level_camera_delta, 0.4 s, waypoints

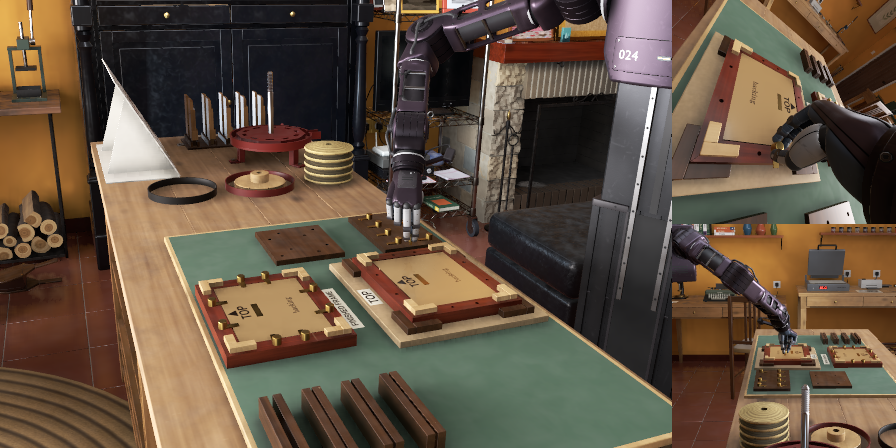R 149 484 1245, 1 100 1, -14 1 -99, 7, tips 12 28 104, 20 47 106, 5 47 105, -9 35 49, -18 35 44. Base. Camera 568, 1 35 94, 100 -2 0

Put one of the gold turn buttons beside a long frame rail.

R488499444500569501493t501507498i499496499m500497499r501499501l500500500 B500500500
